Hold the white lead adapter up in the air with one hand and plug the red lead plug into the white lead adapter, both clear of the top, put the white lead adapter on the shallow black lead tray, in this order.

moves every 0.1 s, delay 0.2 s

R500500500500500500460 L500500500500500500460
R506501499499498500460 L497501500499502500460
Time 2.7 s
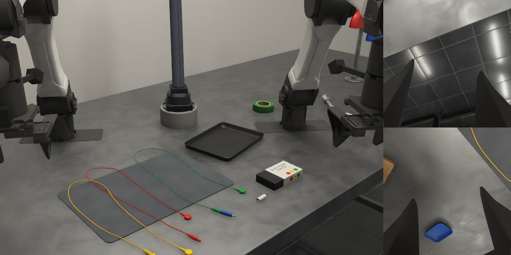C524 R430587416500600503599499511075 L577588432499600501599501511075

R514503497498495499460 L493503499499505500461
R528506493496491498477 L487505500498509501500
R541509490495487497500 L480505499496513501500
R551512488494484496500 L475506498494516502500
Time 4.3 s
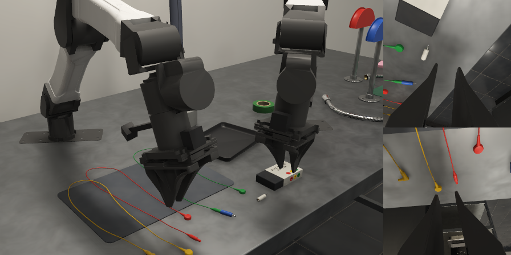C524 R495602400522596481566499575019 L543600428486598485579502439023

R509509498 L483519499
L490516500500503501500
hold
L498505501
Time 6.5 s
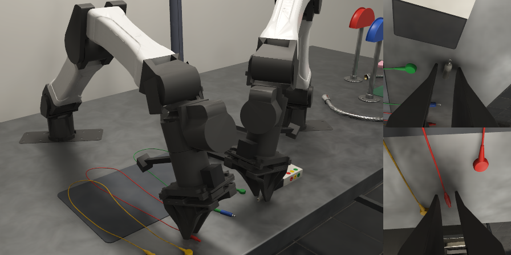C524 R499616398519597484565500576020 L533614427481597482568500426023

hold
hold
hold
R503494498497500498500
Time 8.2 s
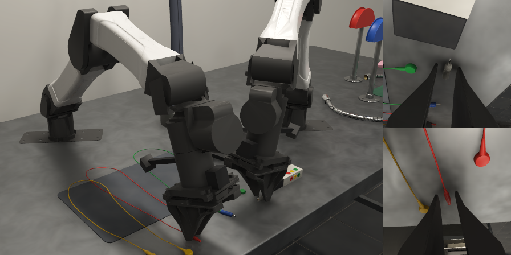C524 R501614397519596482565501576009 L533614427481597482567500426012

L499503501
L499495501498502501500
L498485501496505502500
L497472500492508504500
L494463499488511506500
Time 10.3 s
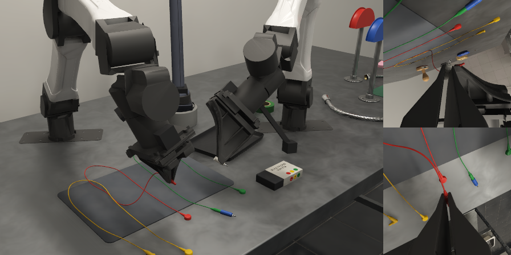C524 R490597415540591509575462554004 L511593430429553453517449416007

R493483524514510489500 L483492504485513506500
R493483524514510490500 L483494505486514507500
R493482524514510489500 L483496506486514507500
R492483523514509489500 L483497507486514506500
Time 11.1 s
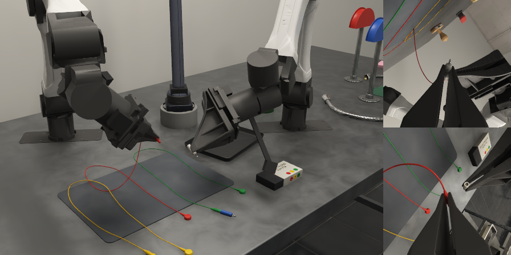C524 R484585433568568526567427514004 L498588433408521467503421439007

R499487521513509490500 L488497505489510505500
R506493518511508491500 L491499504492508503500
R513501512507505494500 L495500503
R515506505
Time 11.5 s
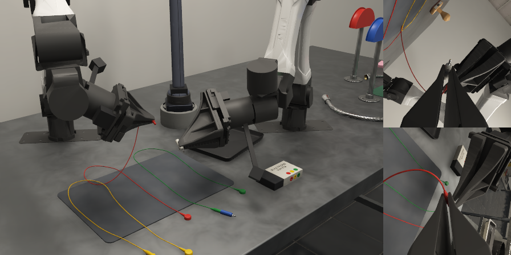C524 R483580442580553528557418492004 L493586434403510478502412453007

R512505503
hold
hold
hold
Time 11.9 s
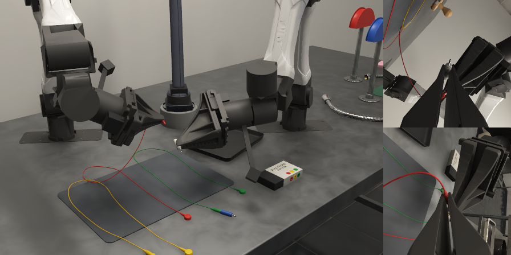C524 R488582444583549528554417487004 L493586435402509481501411454007

R502501499502500500500
R504503497503499501500
R505505494505498502500 L498500501499501500500
R506506493506498502500
R507507493506498502500
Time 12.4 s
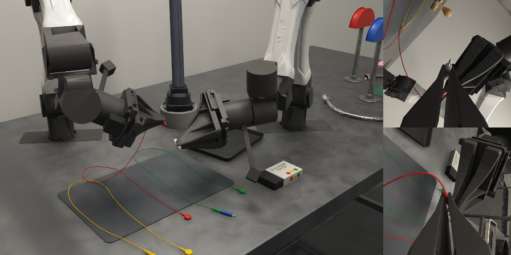C524 R488582444582549529554417485004 L493586434402509480501411454007

R507507493505498502500
R507506492504498501500
R506506492
R504504495
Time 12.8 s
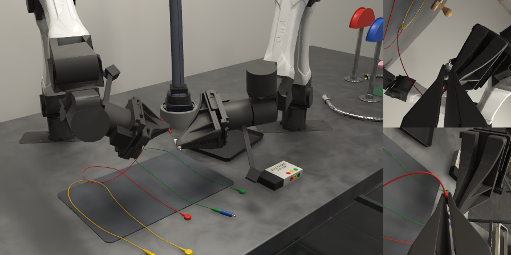C524 R490584441580549534557420481004 L493586435402509481501411455007

R502502498
hold
hold
R502500498
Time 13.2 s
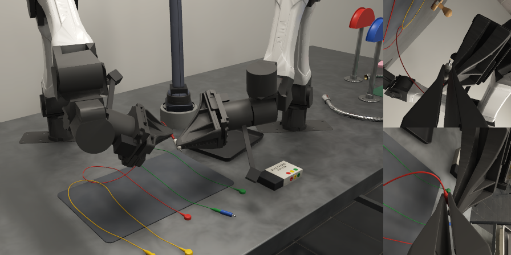C524 R492586439579549536558421479004 L493586435402509481501411455007

R502500496
R503501496500500500500
R503501498
R502501498
hold
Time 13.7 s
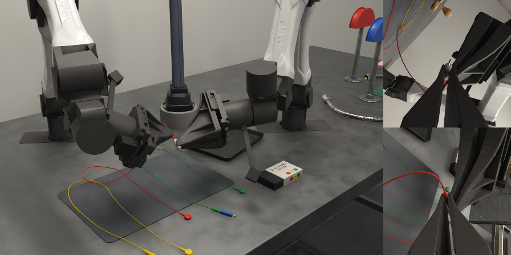C524 R492586438579549536558421480004 L493586435402509481501411455007

hold
R502503495499500500500 L496497505498503501500
R502506491497500500500 L492493509497506502500
R504509486493500500500 L487488518496511503500
R504513479489501500500 L481483528494517505500
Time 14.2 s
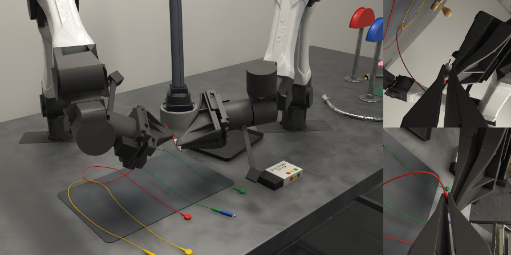C524 R492586437580549536558421479004 L493586435402509481501411455007

R505518471485501500500 L477477537492522506500
R505522464481502500500 L472471547490528507500
R505524458477502500500 L469466558488534509500
R505526453474503500500 L466462567487538510500
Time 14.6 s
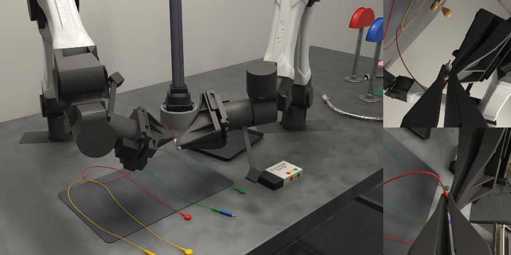C524 R493587436580549535558421479004 L492585435402508481501410456007

R504526453474503500500 L466461568486538509500
R504526454 L467463567
R504522461478502500500 L471468558489533508500
R503519468482502500500 L475473548492527507500
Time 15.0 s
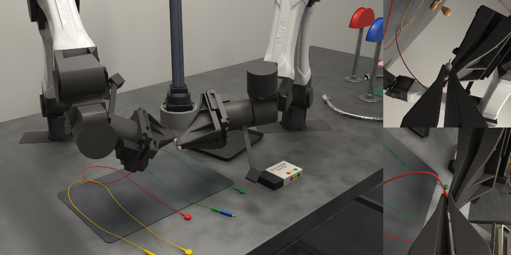C524 R493587435580549535558421480004 L492585435402507482501410456007

R502516476486501501500 L479479538494521505500
R502513483490501501500 L483485528496516504500
R502509490494500501500 L489492518498510503500
R502504497498500501500 L495498508500504501500
R501499503502500501500 L502504499501499499500
R500496507505500500500 L507508492503495498500
R501498505503500500500 L504506496502497499500
R501501501500500500500 L498502503501501500500
R501501500 L498501502
L500501501501500500500
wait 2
R501500501500500500512
hold
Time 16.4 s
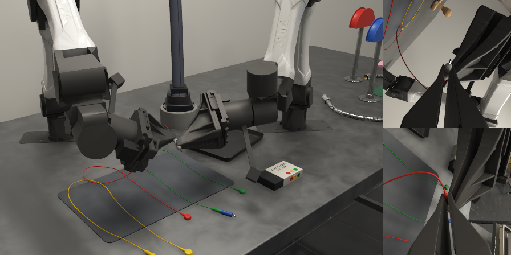C524 R493587436579549536558421479004 L493586434402509481501410456007

hold
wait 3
R497497499
R490493496
R480490493499499502500 L500502503502500499500
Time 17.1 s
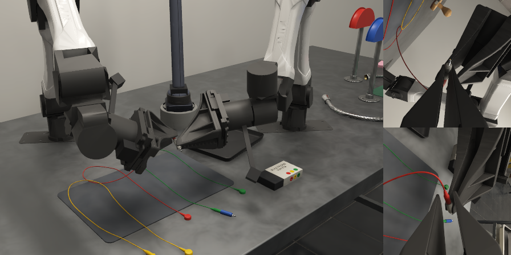C524 R493587436580549536558421479016 L493586434402509481501410456007

R470490489497499506500 L502503508504499497500
R463494489494499510500 L506504514507497493500
R461499493493498513500 L511506520509496489500
R466501496493498514500 L513508525510495486500
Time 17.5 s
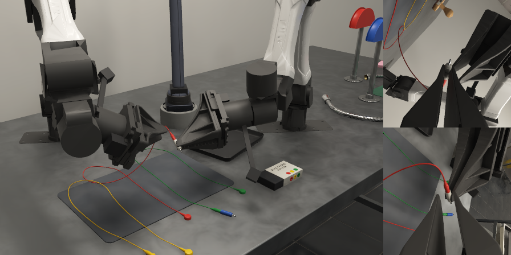C524 R486583434578552536561423481016 L493587435403511480500411454007

R473499497493498511500 L515510528511494485500
R483497497495499507500 L516510530512493484500
R492497498 L517510528512493484500
R497497499 L517510528512494484500
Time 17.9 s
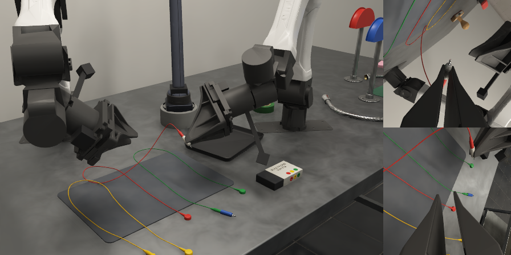C524 R473584431566567532574433488016 L497589444407530477489420442007

L516506528512494485500
L515503528511494485500
L514503527511493486500
L515504526511493486500
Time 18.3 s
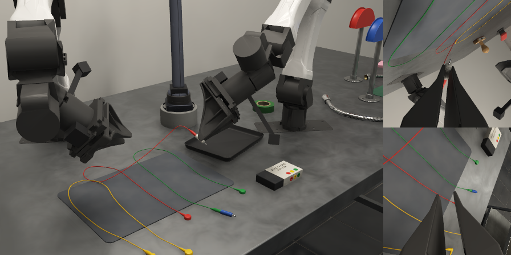C524 R471584431565569532575435489016 L504594456419553477478435427007

L517504527511494485500
L517503527511494485500
L516504527511493485500
L516504528511493485500
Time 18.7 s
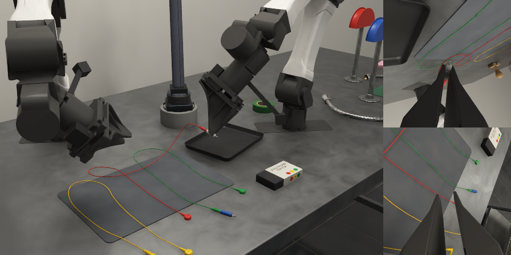C524 R471584431565569532575435489016 L510596467433572481473453416007

L516504528511494485500
L516504528511494485500
L515505528512493485500
L513511524511493485500
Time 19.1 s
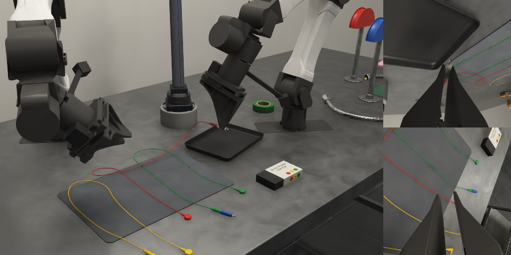C524 R471584431565569532575435489016 L516598479451587489473473408007

L509521517510495487500
L506528510508496489500
L504531504505497492500
L503529502503498495500
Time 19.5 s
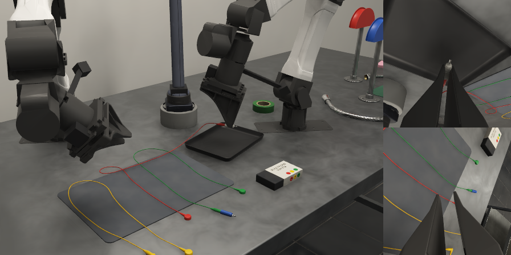C524 R471584431565569532575435489016 L521601488467594499477491403007

L502522501
L501514501
hold
hold
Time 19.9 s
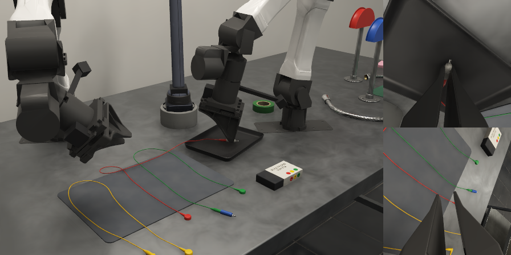C524 R471584431565569532575435489016 L522613489476597505480500402007

L500503500500499499510
L500498500
L499497500500500500500
L498496499
L497489498
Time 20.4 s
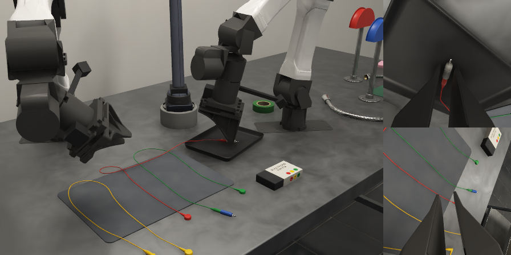C524 R471584431565569532575435489016 L522612490477597505480500402017

L497480498
L500469495
L505461491
L512457483
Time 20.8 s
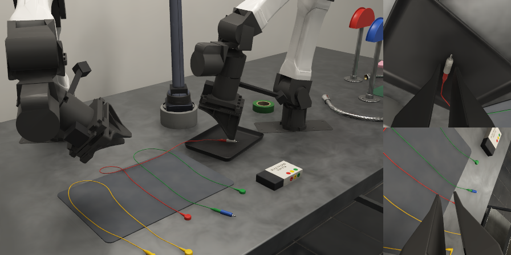C524 R471584431565569532575435489016 L522609490476597505480500402017

L517459477
L517467478
L513476484
L507486492
